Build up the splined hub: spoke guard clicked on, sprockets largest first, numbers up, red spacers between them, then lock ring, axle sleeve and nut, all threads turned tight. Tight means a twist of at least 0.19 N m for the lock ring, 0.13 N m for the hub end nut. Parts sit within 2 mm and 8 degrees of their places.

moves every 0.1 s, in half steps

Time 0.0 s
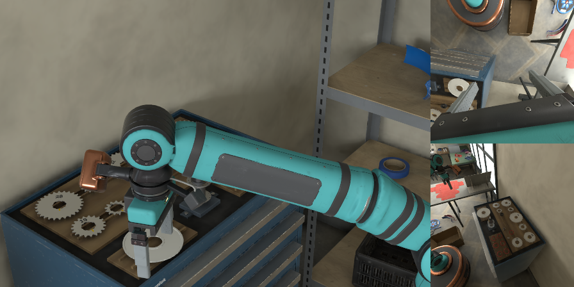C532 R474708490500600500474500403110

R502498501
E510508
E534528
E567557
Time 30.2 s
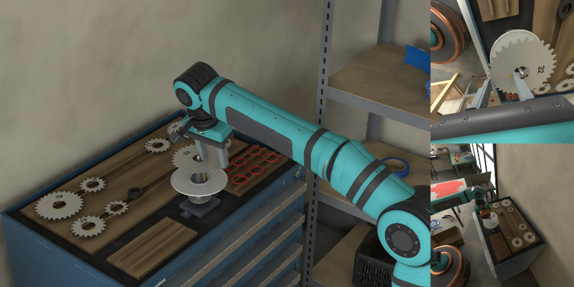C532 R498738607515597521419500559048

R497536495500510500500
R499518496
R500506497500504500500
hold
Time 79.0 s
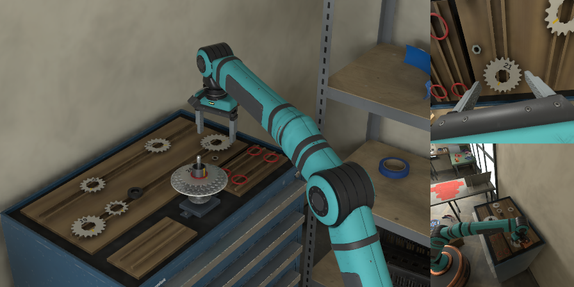C532 R499763681500600500414500551093

R501506497500498500500
R501516497
R501526497
R501530497
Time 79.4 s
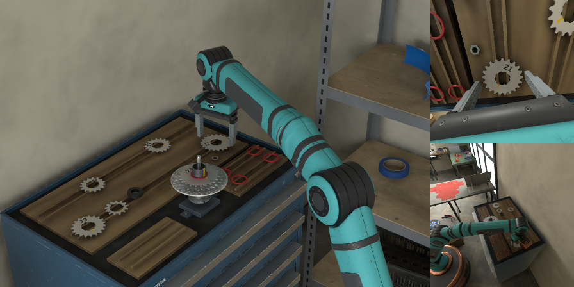C532 R499766681500600500413500550093

R502524499
R502516499
hold
R501502497
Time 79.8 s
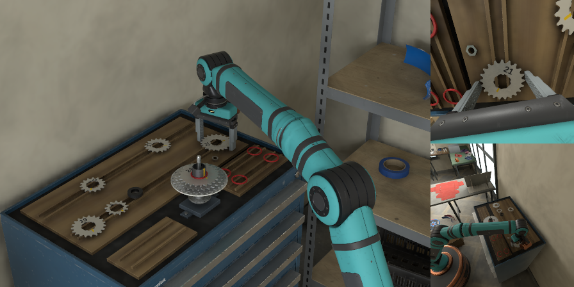C532 R499770681500600500413500550093

hold
R501498497501500502460
R502496496501500502460
R502496496500500500460
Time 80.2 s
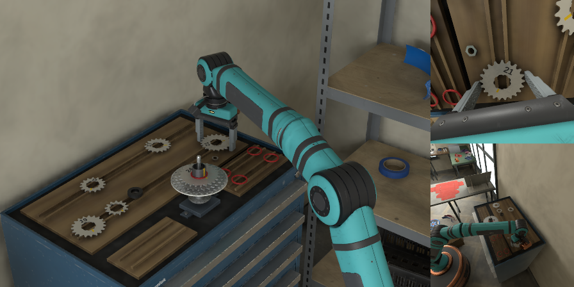C532 R499770681500600500413500550093

hold
hold
R502498499500500500460
R502496499500500500490
R502488499500500500490
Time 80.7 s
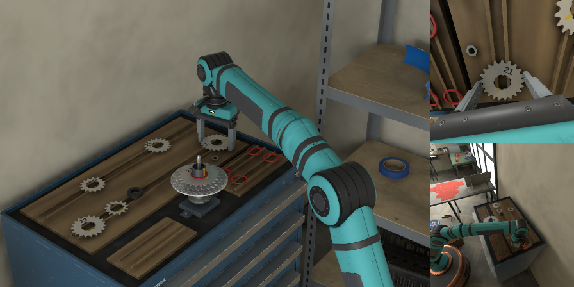C532 R499770681500600500413500550086

R501476495500502500490
R498456480501506502500
R496438461501514502500
R492424435500524500500
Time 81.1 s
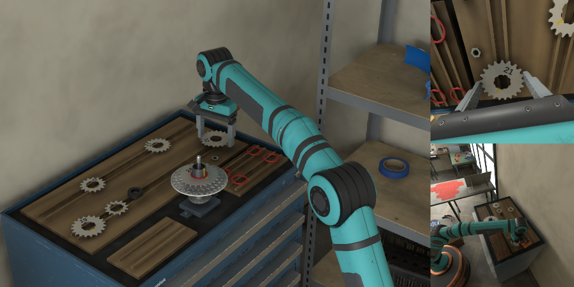C532 R499766680500600500414500551086

R490418412500532500500
R488420395500538500500
R487422385500540500500
R485426382500540500500
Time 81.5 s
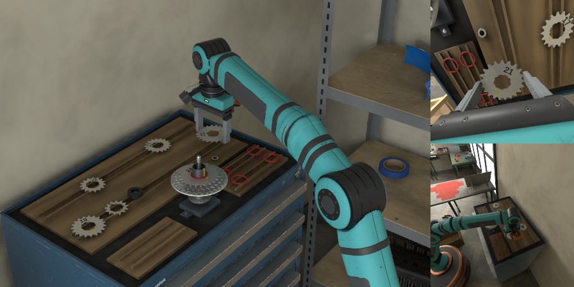C532 R496752663500600500427500568086

R484432381500540500500
R484436377500540500500
R485440375500540500500
R483442372500540500500
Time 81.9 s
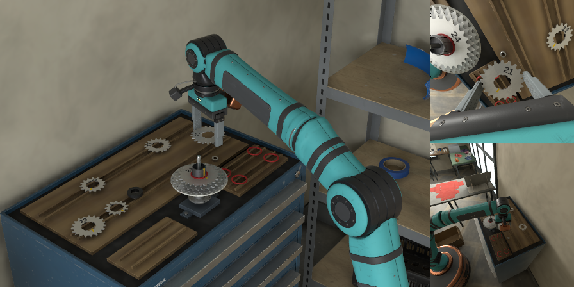C532 R493741644500600501445499584086

R484448372497540501500
R484458375497540501500
R486472381497540501500
R488490397500538500500
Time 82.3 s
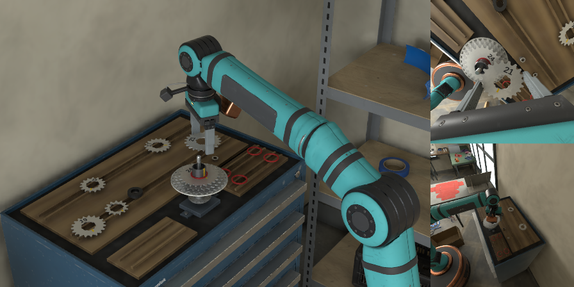C532 R490735623500600500466500594086

R489508417500538500500
R493530446500540500500
R497542470498540500500
R501542486500534500500
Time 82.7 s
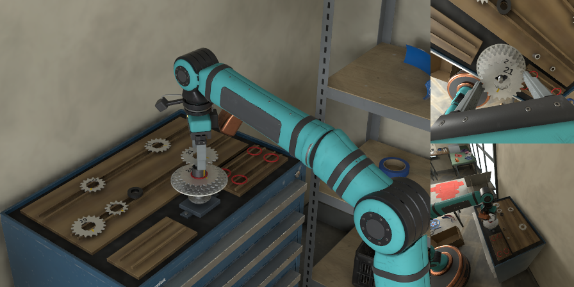C532 R489737613500600500485500599086

R501530494500526500500
R502516496
hold
hold
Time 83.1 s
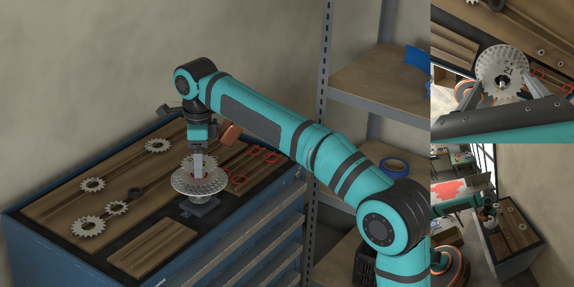C532 R489743612500600500499500600086

hold
hold
R502498498500502500500
R500500498
R500504498
